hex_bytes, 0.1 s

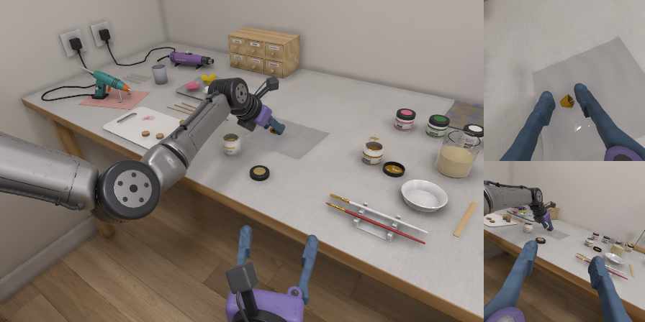R 31 378 306, 23 0 97, 97 0 -23, 78. L 58 465 773, 50 71 50, 70 0 -71, 31. Camera 490, -3 60 80, 100 5 0

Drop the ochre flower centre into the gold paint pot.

80080080080080080038F7F5801809800800800D10
